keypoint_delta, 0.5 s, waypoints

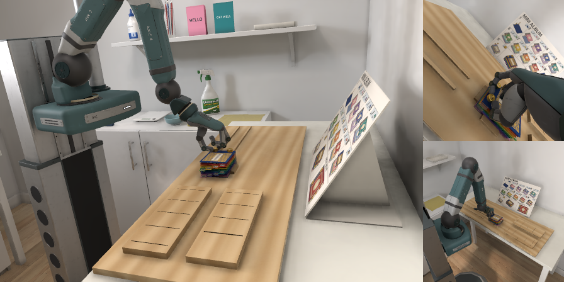R -19 358 976, 5 100 -2, 98 -6 -20, 0, tips 8 36 106, 27 57 108, 7 45 69. Base. Camera 414, -3 31 95, 100 9 0

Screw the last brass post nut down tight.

R500501500504499499496500501t510508496i495492495m500500499 B500500500
